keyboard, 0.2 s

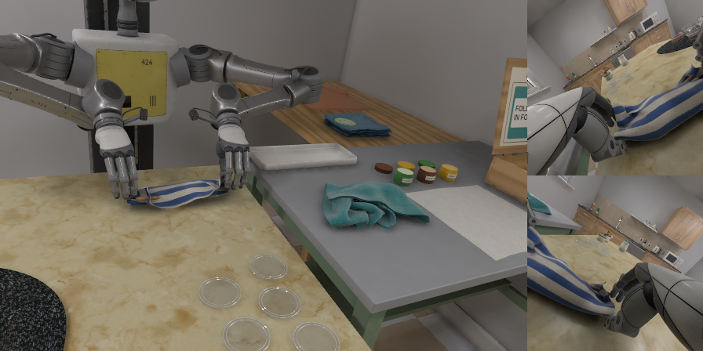R -250 454 786, 20 95 -25, 37 -30 -88, 34, tips 14 25 134, 25 76 135, 7 76 136, -11 75 131. L -34 454 876, 4 95 -32, -37 31 88, 35, tips 14 -25 134, 25 -76 135, 7 -75 135, -11 -75 131. Base. Camera 1245, 6 44 90, 99 -13 0

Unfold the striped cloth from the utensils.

R> a2 r12 s1 i2 j1 L> d2 r13 w1 i2 j1 x1
